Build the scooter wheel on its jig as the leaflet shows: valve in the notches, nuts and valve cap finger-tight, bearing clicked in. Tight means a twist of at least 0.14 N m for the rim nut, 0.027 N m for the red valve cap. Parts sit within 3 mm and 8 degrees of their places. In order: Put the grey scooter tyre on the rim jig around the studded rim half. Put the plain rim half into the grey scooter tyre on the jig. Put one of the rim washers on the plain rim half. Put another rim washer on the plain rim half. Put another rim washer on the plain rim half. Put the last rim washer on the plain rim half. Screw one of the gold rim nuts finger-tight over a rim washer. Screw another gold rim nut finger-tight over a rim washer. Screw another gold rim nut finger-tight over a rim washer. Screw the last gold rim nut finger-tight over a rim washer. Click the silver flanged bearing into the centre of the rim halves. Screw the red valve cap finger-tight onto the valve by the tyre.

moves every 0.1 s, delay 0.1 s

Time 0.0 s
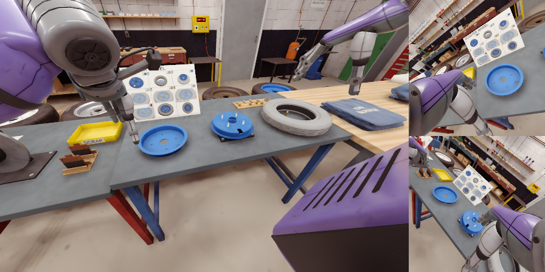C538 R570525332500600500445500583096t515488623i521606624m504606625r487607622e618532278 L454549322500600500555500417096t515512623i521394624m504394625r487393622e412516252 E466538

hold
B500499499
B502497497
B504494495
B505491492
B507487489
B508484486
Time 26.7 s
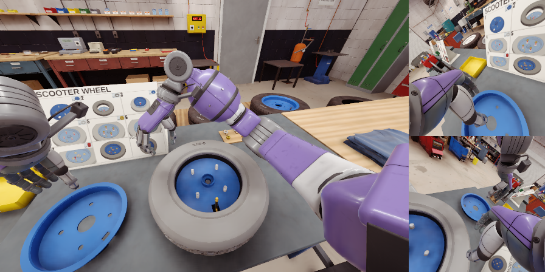C538 R468570327505600503419506441045t515516624i521577625m504576625r488580622e543560323 L417570295505600499596495472048t515485625i521421626m504422626r487422622e401502229 E466538

R476502487502494499500t500502500i500496500m500497500r500495500 L492501484499532498500t500498500i500506500m500505500r500504500
R476502486501494498500t500499500i500499500m500501500r500496500 L492501484499533498500t500497500e481520454
R476502486501494498500t500507499i500494499m500497500 L492502484499532498500t500497499i500504499m500502499e485522457
R476502487502494499500t500501500i500499500m500499500 L492502484498531498500t501487497i500508498m500504498
R476502486502493499500t500507499i500496499m500498500 L492501484498532499500t500499500i500500499m500499500
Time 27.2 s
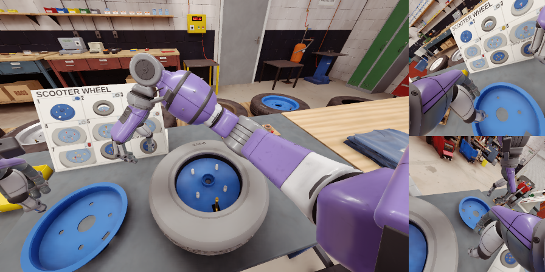C538 R455572319508599507427511432032t515523624i521569625m504572625r488572622e529558322 L413571286506600493563491423033t515478624i521429625m504429625r487428622e391510206 E466538

R476502486502493499500t500498500i500502500m500501500 L493502483498533499500i500498501m500499501
R475502486502494499500 L493502483498532499500i500496501m500498501
R475502486502494499500 L492502483498532499500
R476503487502494499500e479489494 L492502484498532500500
R477506487502494499500e482486496 L492502484498534500500
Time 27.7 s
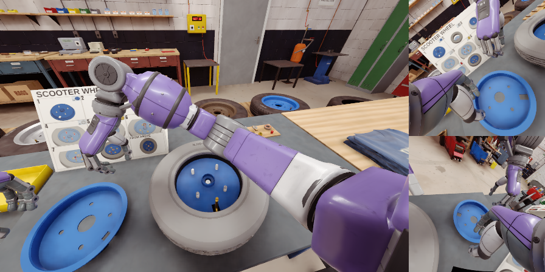C538 R441573312510599511436515424034t515523624i521571625m504572625r488571622e515555318 L409572277501599487507487401034t515477624i521429625m504429625r487428622e388518188 E466538

R483511490501495499500m500499500e489489498 L493502484498533500500
R488517493501497500500e495495499 L493505484498532501500
R494521497501499500500 L493512484498531501500
R498523499 L494521485498529501500
R500524500 L496533491499518501500e499508501
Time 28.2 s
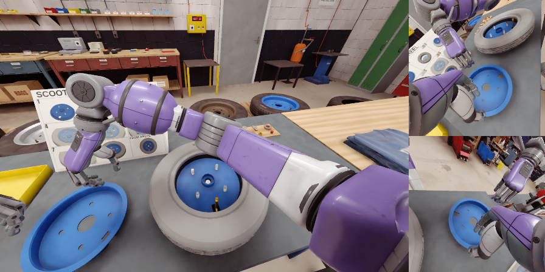C538 R434581308511598514441518421034t515522624i521571625m504571625r488571622e509551317 L405576268492599486450484415034t515478624i521429625m504429625r487428622e388523183 E466538

R500522500 L498539497e499506503
R500515500 L500527499e499505503
R500509500 L501513500
L500504500
hold
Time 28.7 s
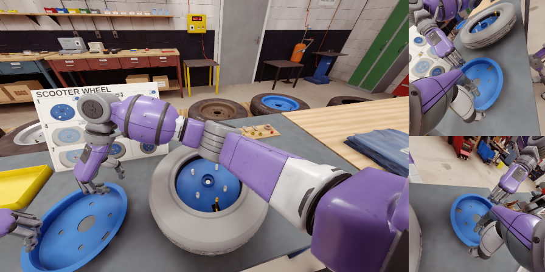C538 R434590308510598514441517421033t515522624i521571625m504571625r488571622e511556316 L404590267490599486442483421034t515478624i521429625m504429625r487428622e388526184 E466538

hold
hold
E508502
E530509
E563519
E597530
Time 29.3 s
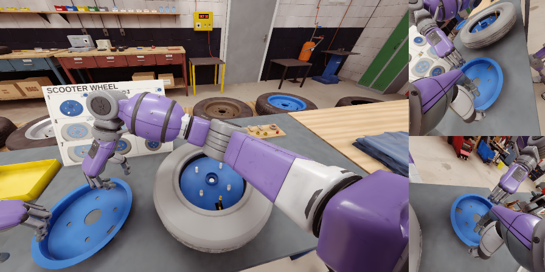C540 R440589312511598513436517425033t515522624i521571625m504571625r488571622e516556315 L406589273489599487437483425034t515478624i521429625m504429625r487428622e385526191 E470540

E622537
E634541
E629539
E611534
E578524
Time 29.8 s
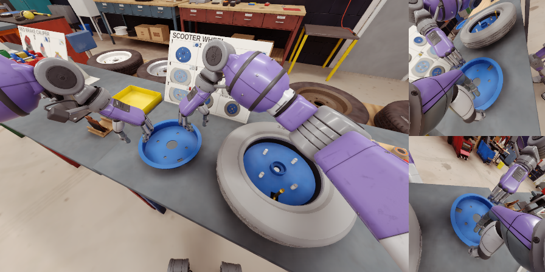C551 R502585335517598504404517479033t515522624i521571625m504571625r488571622e565552290 L452585324483599496404483478034t515478624i521429625m504429625r487428622e386522271 E507551

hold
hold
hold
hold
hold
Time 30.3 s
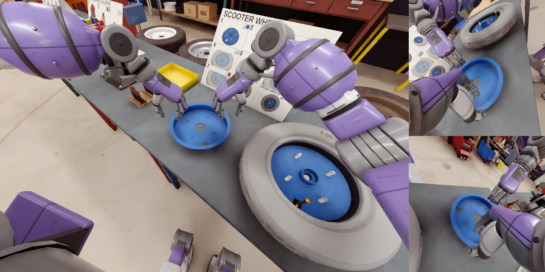C555 R524584333517598500402517499033t515522624i521571625m504571625r488571622e576551277 L472584333483599500402483498034t515478624i521429625m504429625r487428622e396521295 E519555

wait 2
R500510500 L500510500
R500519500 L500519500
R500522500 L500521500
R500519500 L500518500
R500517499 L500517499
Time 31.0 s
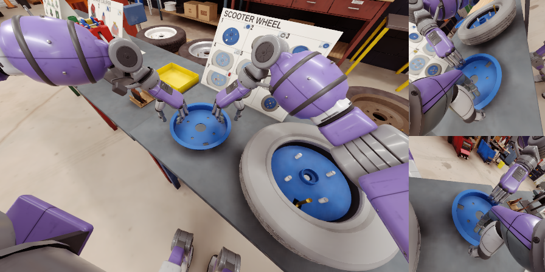C555 R523591333517598500402517499033t515522624i521571625m504571625r488571622e576554276 L472591333483598500402483498034t515478624i521429625m504429625r487428622e397522296 E519555

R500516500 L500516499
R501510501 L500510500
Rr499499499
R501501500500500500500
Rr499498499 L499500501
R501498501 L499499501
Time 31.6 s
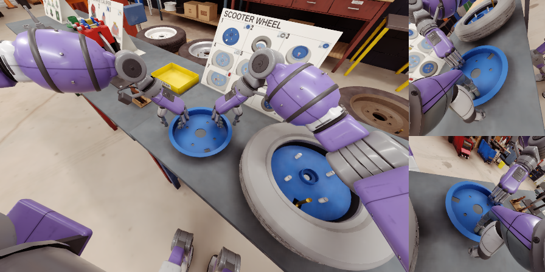C555 R523597333517599501402517498034t515522624i521571625m504571625r488573622e575557275 L472597332483599500402483498034t515478624i521429625m504429625r488427622e398524297 E519555

R501491501 L500491501r500502500
R501483500r500497500 L500482500
R501480497500500500500 L500481496r500503499
R501483493r500495499 L500485490r500503499
R500493488500499500500r500499500 L500493485499499500500r500500499
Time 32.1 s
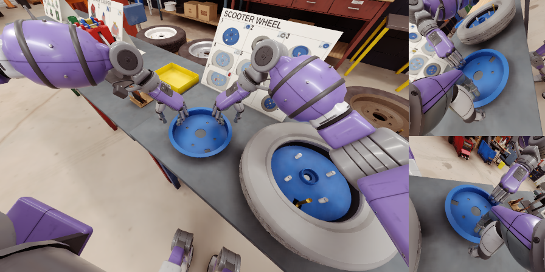C555 R524591332517598500402517498034t515522624i521571625m504571625r487572621e576555275 L472591332483599500401483498034t515478624i521429625m504429625r488428622e396523295 E519555

R500502485500498500500r500501500 L500501483499498501500r500499500
R501510489 L500509488e497499498
R500514496 L500514496500499500500
R500516500 L500516499
R500514501e500503499 L499516499
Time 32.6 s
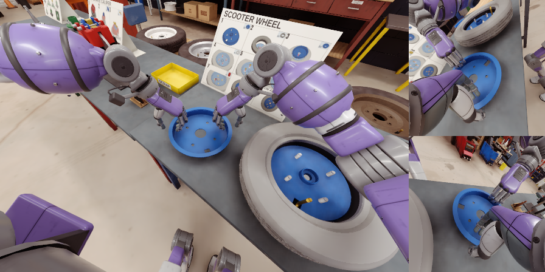C555 R524593327517598501402517496034t515522624i521571625m504571625r487571621e579558273 L472592326482598499402482496034t515478624i521429625m504429625r488428621e394523293 E519555

R500509500 L500510500
hold
hold
hold
Rt500505500i500496500m500495500r500495500 Lt500494500i500505500m500506500r500505500
Rt500510500i500490500m500489500r500489500 Lt500489500i500511500m500511500r500511500
